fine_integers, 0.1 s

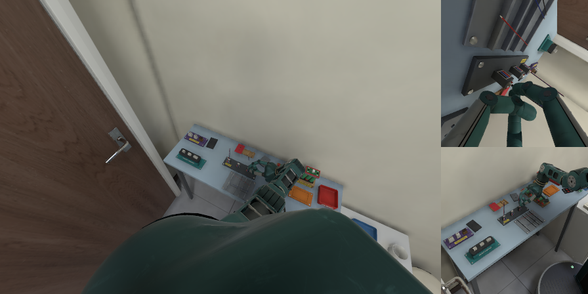R 325 -405 55, 81 35 -47, 43 19 88, 5, tips 0 22 118, 4 3 150, -5 3 150. Base. Head -35 55. Camera 89 -41 824, 47 -33 -82, -57 -82 0
32533,-40504,5519,12543,19180,11566,506,0,2203,11756,433,250,15027,-472,272,14953,0,0,0,-6098,9595

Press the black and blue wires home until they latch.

32560,-40513,5494,12566,19176,11543,0,0,2206,11843,82,94,14852,8,-16,14599,2,0,-5,-6092,9595
